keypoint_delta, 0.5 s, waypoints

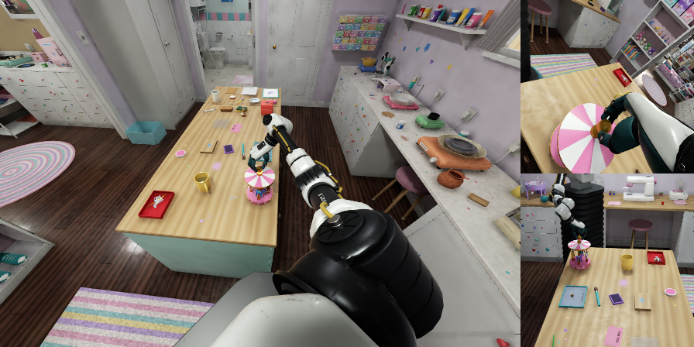R -4 587 591, 0 100 0, -95 0 -32, 20, tips 15 31 124, 23 66 126, 6 65 125, -10 43 56, -22 42 50. Base. Head -44 47. Camera 803, 0 73 69, 100 0 0

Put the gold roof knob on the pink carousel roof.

R502504502487501496515501506t501514496i499492498m500493498r500500500l500500500 B500500500
